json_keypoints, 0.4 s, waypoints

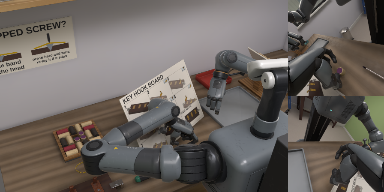R 430 -152 892, 0 -1 -100, -64 77 0, 19, tips 17 22 108, 26 71 110, 6 44 75, -13 40 67. L 383 37 799, 0 -1 -100, 34 94 -1, 19, tips 17 -22 108, 26 -71 109, 6 -44 75, -13 -41 66. Base. Camera -441 627 1793, 72 -35 -60, -43 -90 1
{"right": {"points": [430.3, -151.6, 1012.3, 442.4, -167.2, 892.4, 417.5, -137.4, 892.3], "thumb": [17.2, 22.1, 108.0], "index": [26.1, 70.8, 109.5], "middle": [5.6, 44.0, 74.9], "ring": [-13.1, 40.2, 66.5]}, "left": {"points": [383.3, 37.6, 919.1, 389.7, 55.2, 798.9, 376.2, 18.1, 799.3], "thumb": [16.9, -21.5, 107.8], "index": [26.2, -71.0, 109.3], "middle": [5.6, -43.9, 74.7], "ring": [-13.2, -40.6, 66.1]}, "base": [0.0, 0.0, 0.000]}

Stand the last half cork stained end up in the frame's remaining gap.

{"right": {"points": [430.6, -151.4, 1012.3, 442.7, -167.1, 892.3, 417.7, -137.2, 892.2], "thumb": [17.1, 22.1, 108.0], "index": [26.4, 71.5, 109.5], "middle": [5.6, 44.0, 75.0], "ring": [-13.3, 40.2, 66.6]}, "left": {"points": [384.8, 38.6, 898.3, 390.1, 52.6, 778.1, 379.0, 22.5, 778.4], "thumb": [16.9, -26.5, 107.7], "index": [25.1, -65.7, 109.3], "middle": [5.6, -43.5, 74.2], "ring": [-13.3, -40.6, 66.2]}, "base": [0.0, -0.1, 0.000]}
